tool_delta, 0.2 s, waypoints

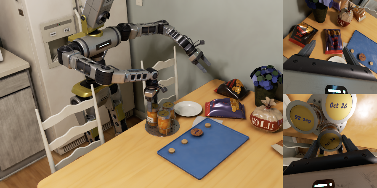R 9 1013 1619, 0 100 0, -40 0 -92, 75. L 349 880 1824, 65 70 -29, -41 0 -91, 90. Base. Camera 1148, -3 50 87, 100 6 0

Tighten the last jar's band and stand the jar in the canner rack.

R499499506500500500491 L500500500 B500500500
